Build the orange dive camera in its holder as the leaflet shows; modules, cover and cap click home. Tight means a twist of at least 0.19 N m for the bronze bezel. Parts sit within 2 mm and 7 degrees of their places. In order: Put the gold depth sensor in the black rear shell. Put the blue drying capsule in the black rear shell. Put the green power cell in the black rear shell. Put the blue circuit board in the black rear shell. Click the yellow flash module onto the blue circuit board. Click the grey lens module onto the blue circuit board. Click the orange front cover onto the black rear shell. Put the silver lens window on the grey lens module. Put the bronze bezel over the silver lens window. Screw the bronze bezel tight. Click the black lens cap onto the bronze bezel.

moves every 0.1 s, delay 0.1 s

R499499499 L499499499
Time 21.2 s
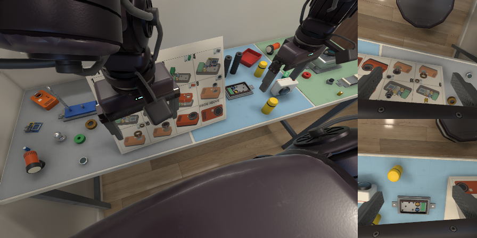C557 R578591342500600500410500456110e608503274 L486577296500600500410500456110e432483240

R500497499 L500498499
R500493498e500494501 L500494498e501494501
R499487498e500487501 L499487498e501487501
R499481498e500482502 L499481498e501482501
R499477498e499480501 L499477498e501480500
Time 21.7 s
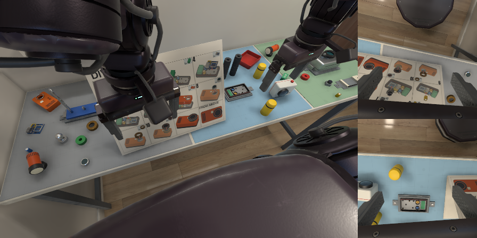C557 R578590342500600500410500456110e608503274 L486576296500600500410500456110e432483240

R500474499e499479500 L500474499e501479499
R500476499e499479501 L500477499e502480500
R500479498e500480502 L500480498e501480501
R499480498e500480502 L499480498e501480502
R499479499e500480502 L499480498e501480502
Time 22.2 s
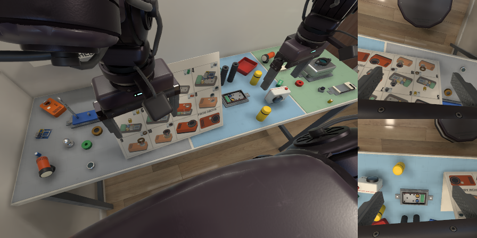C557 R578589342500600500410500456110e608503274 L486575296500600500410500456110e432483239

R500480499e500480502 L499481498e501480502
R500480498e500480502 L499480498e501480502
R499480498e500480502 L500480498e501480502
R499478498e500480502 L500478499e501480501
R499479498e500480502 L500479499e501480501
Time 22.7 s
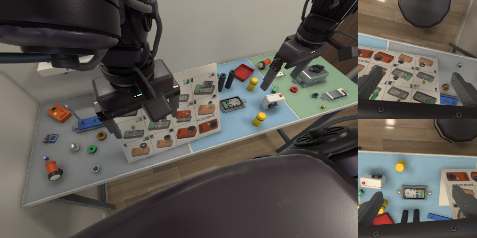C557 R578589342500600500410500456110e608503274 L486575296500600500410500456110e432483239

R500479499e500480502 L499480498e501480501
R500479498e500480502 L499480498e501480501
R499480498e500480502 L499480498e501480502
R499481498e500480503 L500481498e501480503
R500484498e501481504 L500485498e501481505
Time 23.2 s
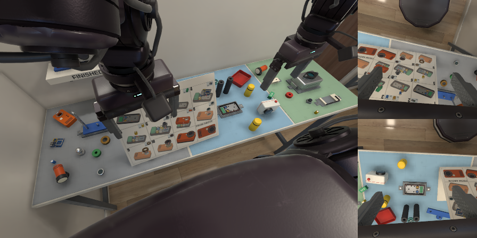C557 R578590342500600500410500456110e608503274 L486575296500600500410500456110e432483239

R500490499e501487503 L499490499e501487504
R499496499 L499496499
hold
hold
hold
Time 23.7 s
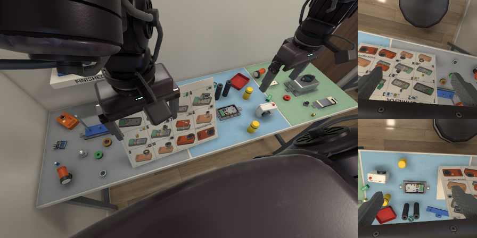C557 R578591342500600500410500456110e608503274 L486577296500600500410500456110e432483240

B501499501
R500498498 B506494504
B515484509
B525473514
B533465519
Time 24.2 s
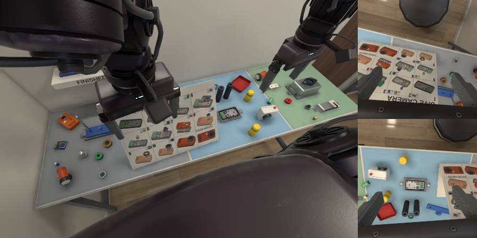C556 R578590343500600501410500456110e609503278 L486576297500600501410500456110e433484244

B538460522
B540457524
B540457523
B536462521
B530468518
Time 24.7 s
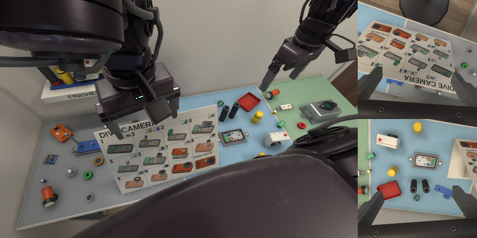C557 R578591341500600499410499456110e607503273 L486577295500600499410499456110e431483238

B522477514
B513486508
hold
hold
hold
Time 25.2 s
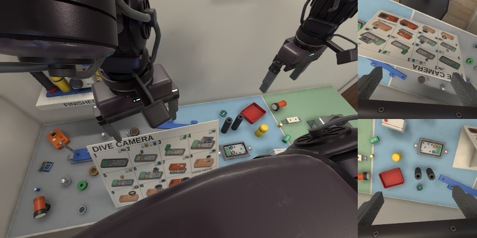C557 R578591340500600500410500456110e608503272 L486576294500600500410500456110e431483238

hold
hold
hold
hold
hold
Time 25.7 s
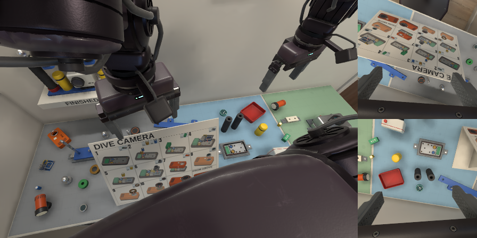C557 R578591342500600499410500456110e608503274 L486577296500600499410500456110e432483240

hold
hold
B498499503
R500500500 B490493515
B478483533
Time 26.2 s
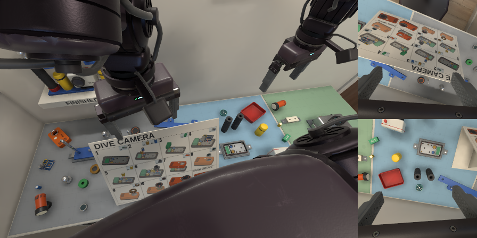C557 R579591341500600500410500456110e609503273 L487577295500600499410500456110e432483241

B467474549
B462470557
B461470558
B466474551
B475481537
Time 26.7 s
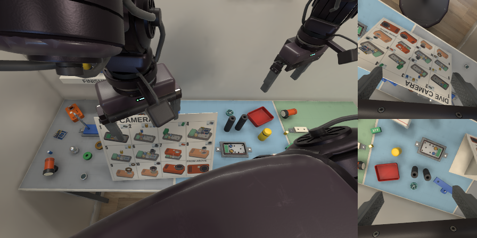C557 R578591342499600500410500456110e607503276 L486576296499600500410500457110e430483242

B488490519
hold
hold
hold
hold
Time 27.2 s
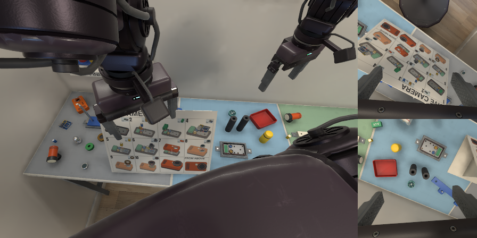C557 R578591342500600499410500456110e609503274 L486577296500600499410500456110e432483239

hold
hold
hold
hold
hold
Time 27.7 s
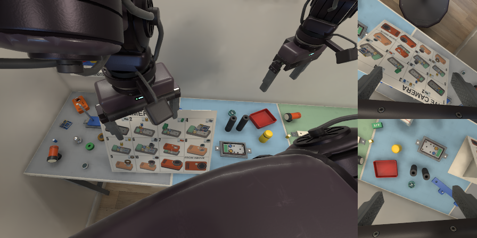C557 R578591342500600500410500456110e607503275 L486576296500600500410500456110e431483241

R506505493500500500460
R517512485500499500460
R530520476501498500460 L502499496
R539527470501498500500
R542531467500498500460e510512471
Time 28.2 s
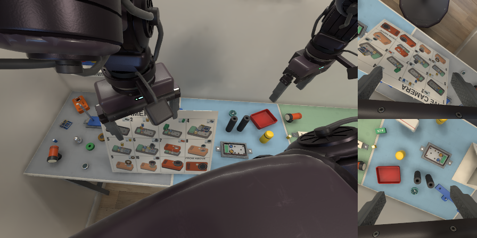C557 R590600333499600500411500454089e611506264 L486576295500600500410500456110e432483240

R543533466500497499460e511517472
R544534466500496499460e508515473
R544534465500496499470e502508477
R545533465500496499500
R545533464500496499500
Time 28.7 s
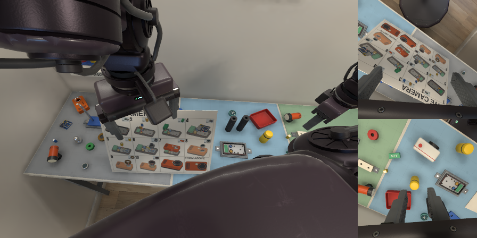C557 R615619316500600500415500448030e614512250 L486577296500600500410500456110e431483240

R546534464500496500500
R545534465500496500500e501502502
R545534465500496499500
R545533465500496499500
R545533466500496499500
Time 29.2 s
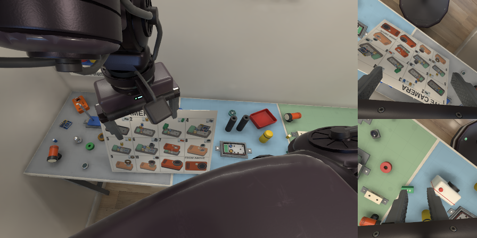C557 R640638297500600500419500441030e615514250 L486576296500600500410500456110e431483240

R544533466500496499500
R544535466500497500500
R542536467500497500500
R536538472500497499500e514535509
R528538478500498499500e512537506
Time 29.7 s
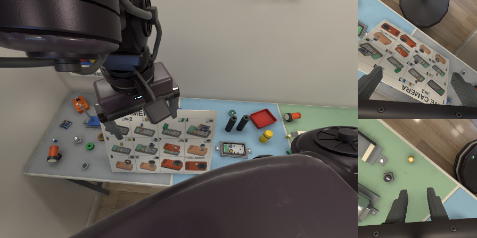C557 R663658281500600500423500436030e622528255 L486576296500600500410500456110e431483241

R516532487500498499500e509532506
R506523494
R501511498
hold
R499499499500500500500
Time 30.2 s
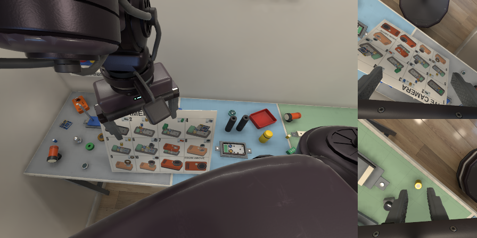C557 R668669277500600500424500435030e625538257 L486577296500600500410500456110e431483240

hold
hold
hold
hold
R498499498
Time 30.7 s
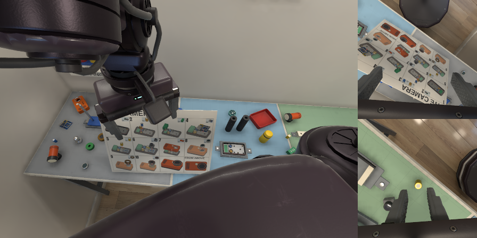C557 R668669277500600500425500434030e625539257 L486577296500600500410500456110e431483241

R498498497
R499498497
hold
hold
hold
R500506499
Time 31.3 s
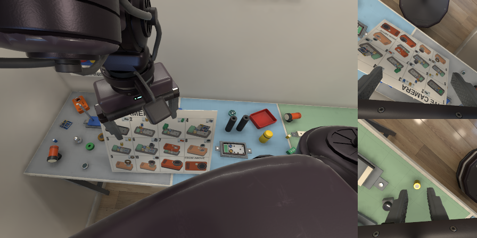C557 R668669277500600500424500434030e625538257 L486577296500600500410500456110e431483241

R500512499
R500515499
R500515499e502517501
R500512499e501517494
R500508499e500518487
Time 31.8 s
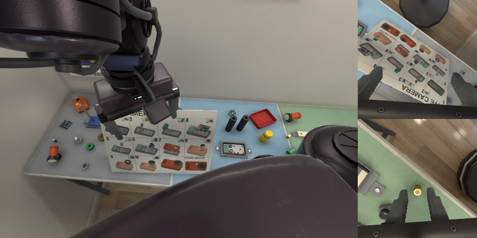C557 R668676277500600500424500434030e625546256 L486577296500600500410500456110e431483240

R499504497
hold
hold
R499499500500500500479
hold
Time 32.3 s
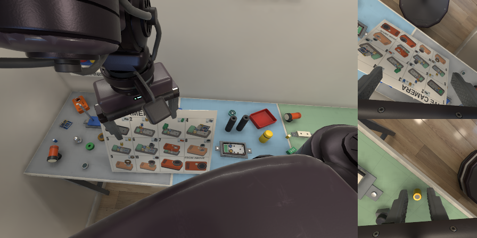C557 R668678277500600500424500434030e625548254 L486577296500600500410500456110e431483241

hold
hold
hold
hold
hold
hold
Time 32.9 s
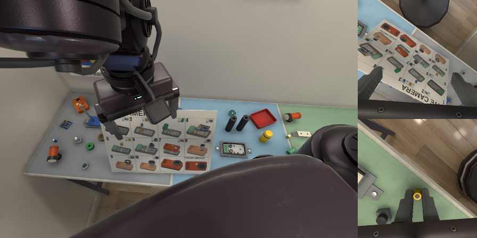C557 R668678277500600500424500434013e625548254 L486577296500600500410500456110e431483241

R499487499500500500490
R497474500
R489460502
R478452507
R465453513
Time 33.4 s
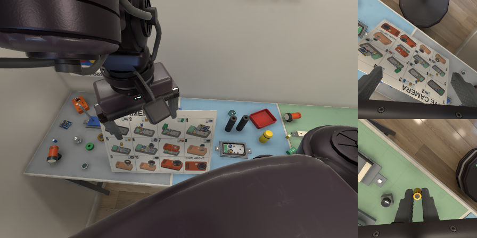C557 R663663278501600500424500434013e622534249 L486577296500600500410500456110e431483241

R453460519
R445472523e490480488
R441483525e494490491
R439492526
R438497525
